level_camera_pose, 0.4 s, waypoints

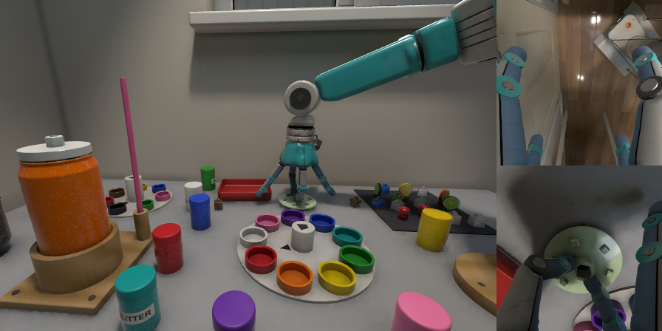R 110 210 484, -1 100 0, 7 0 -100, 15, tips 0 -13 122, 86 0 117, 0 16 122, -86 0 117. L -406 -108 -40, 0 100 0, 74 0 67, 126, tips 0 73 123, 73 0 123, 0 -73 123, -73 0 123. Base. Head -42 16. Camera 233, 0 28 96, 100 0 0
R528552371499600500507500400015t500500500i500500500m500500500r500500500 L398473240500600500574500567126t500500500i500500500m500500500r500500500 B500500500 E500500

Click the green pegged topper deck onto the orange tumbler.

R528551371499600500507500400000t500528477i499500500m500460464r501500500
